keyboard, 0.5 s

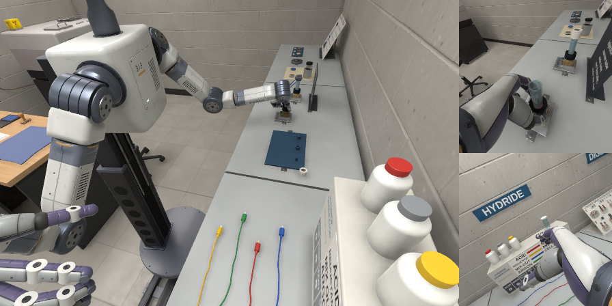R -191 240 134, 86 35 37, 46 -21 -86, 96, tips 15 -12 123, 21 106 124, 4 106 125, -13 107 122, -28 104 102. L 269 593 1062, 46 86 20, 41 -1 -91, 49, tips 15 -14 124, 24 -79 126, 6 -79 125, -10 -40 66, -22 -39 60. Base. Camera 1513, -4 65 76, 100 6 0

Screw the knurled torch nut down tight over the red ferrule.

L> s3 q26 x16 thumb 0 -8 0 index 0 10 0 middle 0 10 0
